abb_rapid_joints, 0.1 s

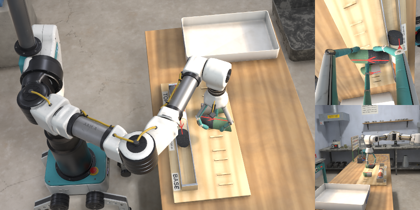R joints 101 38 -91 101 93 -91 -72, 632 -150 894, 1 -1 -100, -71 71 -1, 53, tips 0 -34 198, 26 11 198, -32 17 200. Torso joints 269. Camera 470 -1030 2228, -3 59 -80, 100 -3 -6
MoveAbsJ [100.5,38.2,-91.2,100.6,92.9,-91.0,-72.5], vmax, fine, tool0;
g_MoveTo 53.2;
Set_thumb [0.0,-34.2,198.1];
Set_index [26.2,11.4,198.3];
Set_middle [-31.8,17.4,200.0];
Set_torso [269.1];

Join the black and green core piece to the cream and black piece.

MoveAbsJ [101.3,41.8,-90.6,105.5,93.8,-92.0,-58.7], vmax, fine, tool0;
g_MoveTo 38.4;
Set_thumb [0.0,-26.4,197.0];
Set_index [9.2,12.2,195.0];
Set_middle [-6.2,3.4,192.3];
